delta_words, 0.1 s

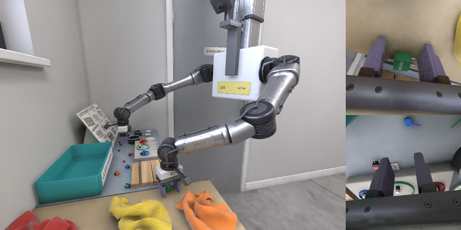R -308 369 916, -1 100 0, -22 0 98, 33. L -17 428 543, 1 100 0, -89 0 -46, 50. Base. Camera 1292, 0 22 98, 100 1 0

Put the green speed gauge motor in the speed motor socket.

R tipaway 0 L up 7 B500500500
